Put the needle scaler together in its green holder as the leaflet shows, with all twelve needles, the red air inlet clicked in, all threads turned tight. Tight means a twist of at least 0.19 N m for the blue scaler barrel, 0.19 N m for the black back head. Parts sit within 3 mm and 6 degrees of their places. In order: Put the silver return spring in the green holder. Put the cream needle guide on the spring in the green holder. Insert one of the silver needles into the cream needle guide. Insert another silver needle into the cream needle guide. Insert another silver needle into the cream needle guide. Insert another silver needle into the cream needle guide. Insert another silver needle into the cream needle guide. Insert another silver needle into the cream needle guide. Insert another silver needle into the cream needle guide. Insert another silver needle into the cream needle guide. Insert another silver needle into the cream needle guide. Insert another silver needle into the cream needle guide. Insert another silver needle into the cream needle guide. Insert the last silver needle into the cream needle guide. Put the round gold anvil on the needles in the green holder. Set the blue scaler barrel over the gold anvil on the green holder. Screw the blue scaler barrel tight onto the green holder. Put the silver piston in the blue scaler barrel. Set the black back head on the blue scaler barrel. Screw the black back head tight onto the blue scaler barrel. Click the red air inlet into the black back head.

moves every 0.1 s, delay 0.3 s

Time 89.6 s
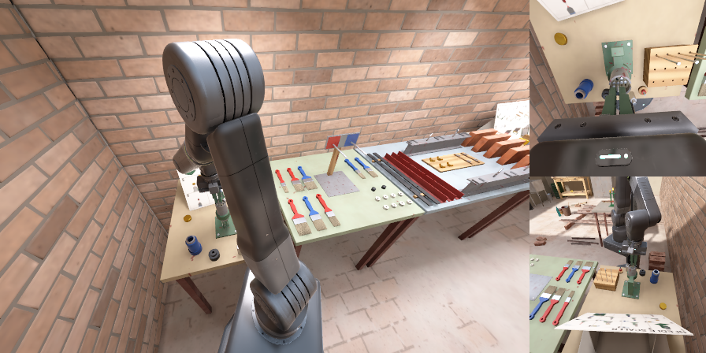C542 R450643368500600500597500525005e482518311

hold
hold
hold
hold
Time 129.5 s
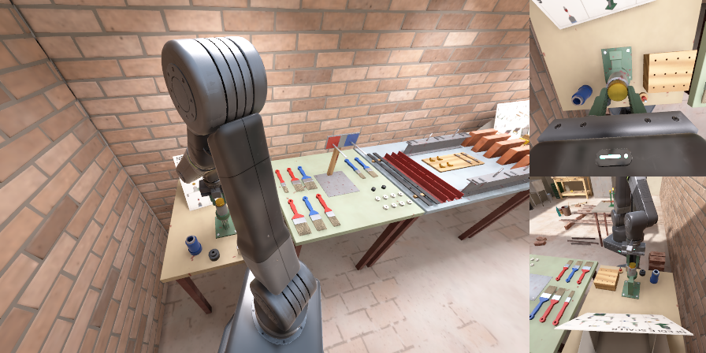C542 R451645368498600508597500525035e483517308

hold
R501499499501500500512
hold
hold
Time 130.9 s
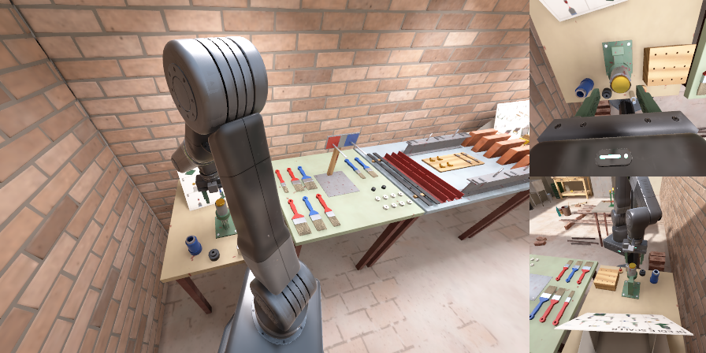C541 R449638366500600500597499525066e483517308

R465521470
R469530473
R474536477
R481541483
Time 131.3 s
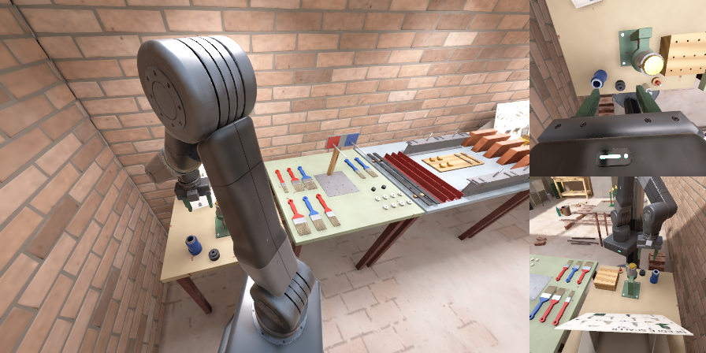C541 R434639354501600500597499525066e478517303

R488542488
R494533494
R498521498
R501511499500500501500
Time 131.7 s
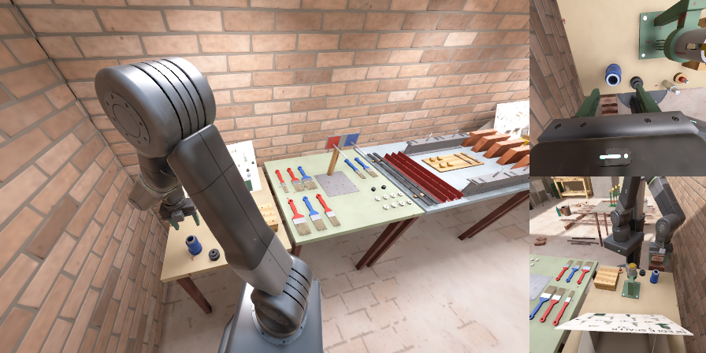C541 R422654344501600500597499525066e464523305

hold
R501500500
hold
hold
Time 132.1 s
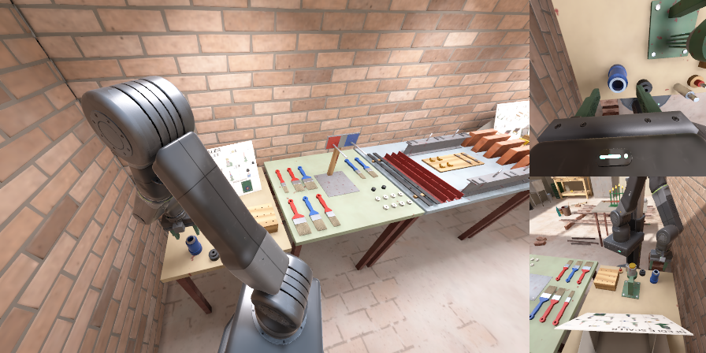C541 R421665342500600500597500525066e456528307

R501500500
R501502500
R501511500
R500521500
R500528500
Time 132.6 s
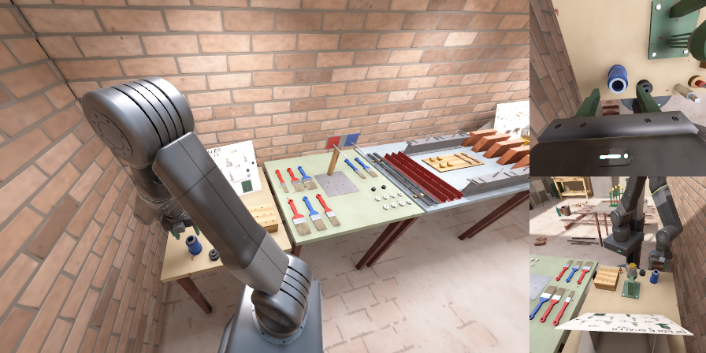C541 R421666343500600500597500525066e456529308

R501529500
R501525500
R501519500
R501510499
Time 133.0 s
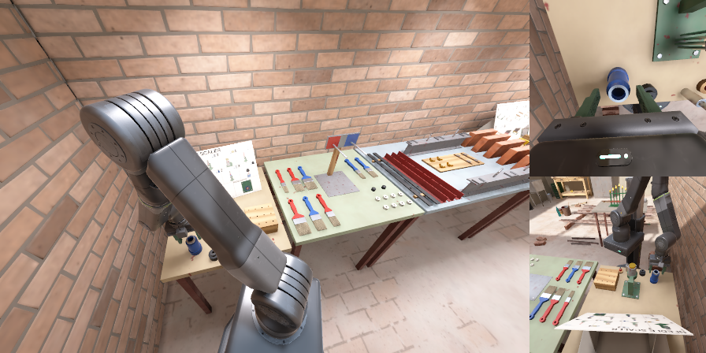C541 R420675343500600500597500525066e450533310

hold
hold
R500499500500500500460
R500499500500500500460
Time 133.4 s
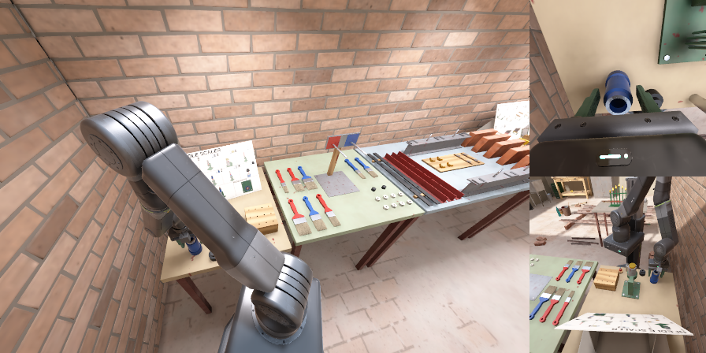C541 R421682342500600500597500525066e444539313

R501500500500500501460
R501500500500500501460
R501500500500500500490
R501500500500500500490
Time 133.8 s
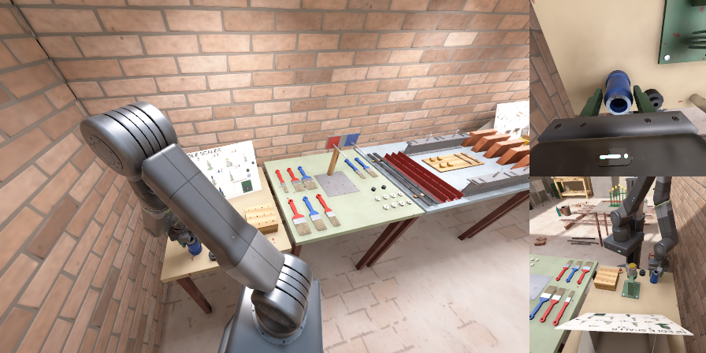C541 R420682342500600500597500525046e444539313

R501500500500500500490
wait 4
R501486500
R501472500
R502459501
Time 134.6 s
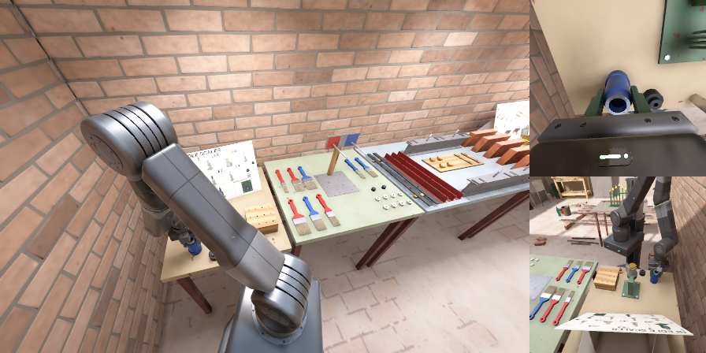C541 R420682342500600500597500525046e444539313

R504452503500499500500
R506449505
R509450507500499500500
R513452510500499500500
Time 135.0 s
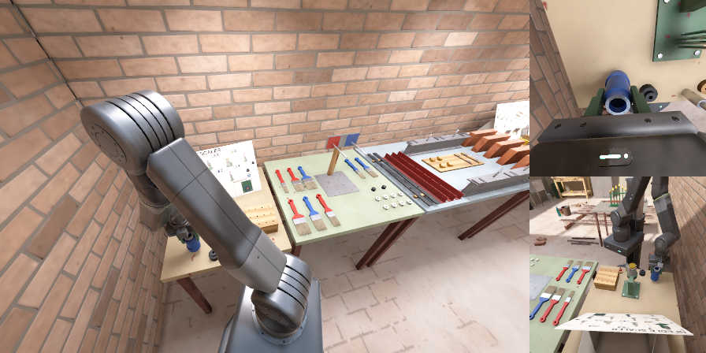C541 R421672343500600500597500525046e451532310

R515453512500499500500
R519456516500499500500
R522459518500498500500
R526463521
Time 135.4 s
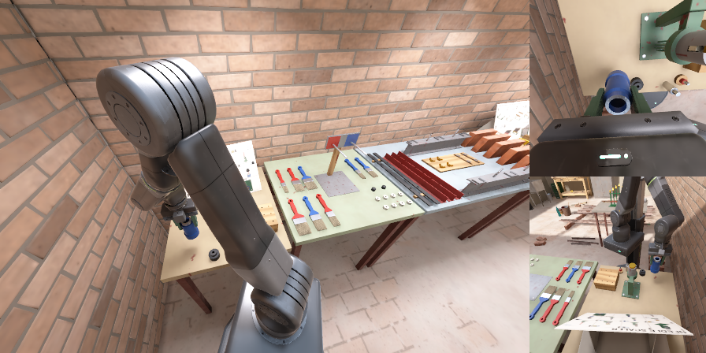C541 R424650346500600500596500526046e468521304

R528466524500499500500
R532473527500499500500
R534481529
R531493526
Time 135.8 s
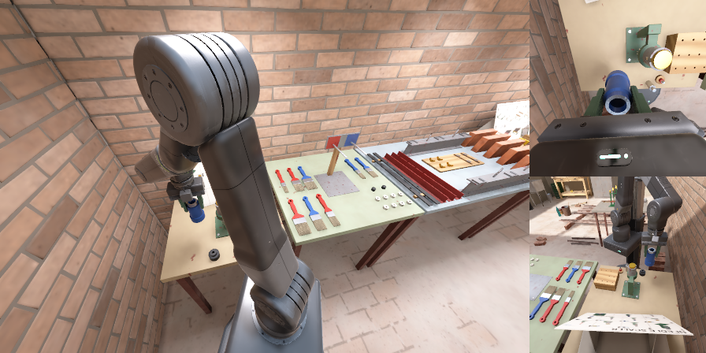C541 R434632354500600500596501528046e483516300

R525503521501499499500
R515509513
R507511505
R503508501500500500500
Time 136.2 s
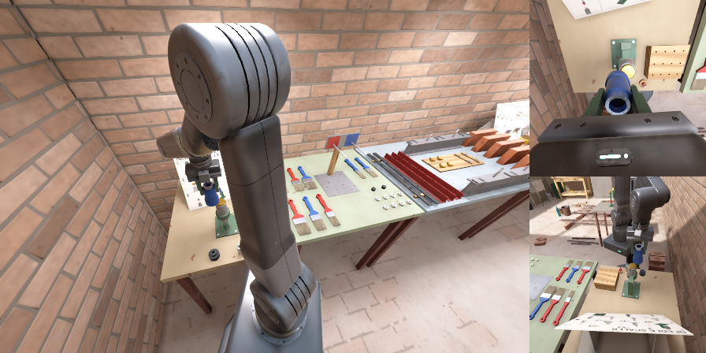C541 R447624365499600499596501529046e489514301

R501503500
R501500499
hold
hold
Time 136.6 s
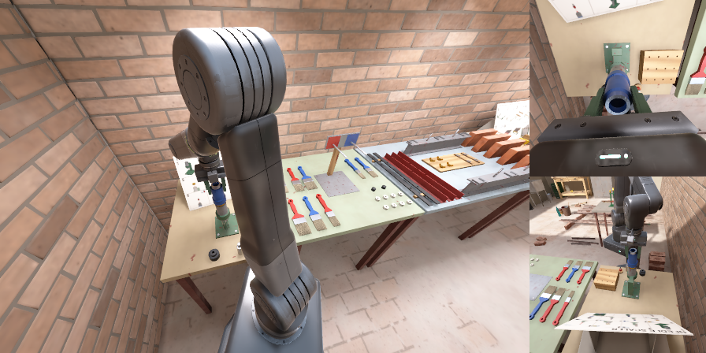C542 R451629369500600500595500530046e488515304

hold
R501500500
R501502500
R501504499
R501504499
